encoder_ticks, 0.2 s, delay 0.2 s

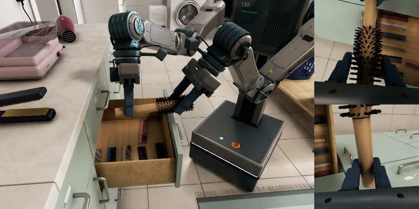R joints 75 -8 38 11 -93 48, 872 -82 825, 31 27 -91, 55 73 41, 20. L joints 53 -20 81 3 -99 157, 769 -5 829, 51 -38 -78, -60 -80 0, 48. Torso joints 476. Camera 1165 258 1142, -64 -53 -56, -64 77 0
2906,1954,2480,2175,994,2597,20,2645,1820,2970,2083,925,3834,48,476

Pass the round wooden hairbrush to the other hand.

2905,1954,2481,2175,994,2598,0,2644,1819,2968,2082,927,3834,38,432
